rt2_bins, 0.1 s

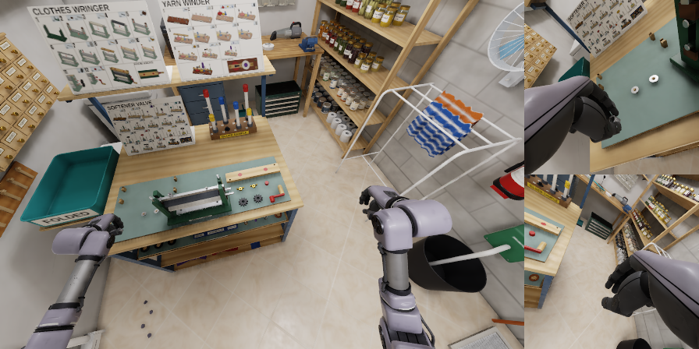R 490 -356 291, 5 -2 -100, 99 -14 5, 16, tips 15 31 124, 22 63 125, 5 62 125, -11 40 66, -27 38 59. L 468 615 101, -2 6 -100, -92 -39 0, 10, tips 15 -33 124, 21 -58 125, 5 -58 125, -12 -41 60, -27 -39 55. Base. Head 0 55. Camera 232 0 852, 57 0 -82, 0 -100 0

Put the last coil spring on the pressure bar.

0 128 128 128 128 128 128 213 128 128 128 128 128 128 128 128 128 128 128 128 128 128 128 128 111 137 130 128 120 255 128 128 128 128 128 128 128 128 128 128 127 127 128 127 127 128 128 128 128 128
